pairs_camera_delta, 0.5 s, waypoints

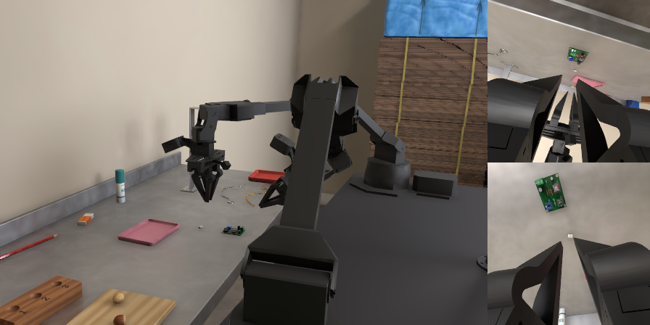R -89 82 1096, -4 97 23, -31 21 -93, 16. L 49 93 1074, -74 52 42, -35 23 -91, 20. Camera 417, 3 -97 -23

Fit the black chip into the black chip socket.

R: position x=-7 y=-8 z=+0 rotation rx=-0.2 ry=-0.3 rz=+0.0 | L: position x=+5 y=-8 z=-3 rotation rx=+0.0 ry=-0.2 rz=+0.0 grip=-1
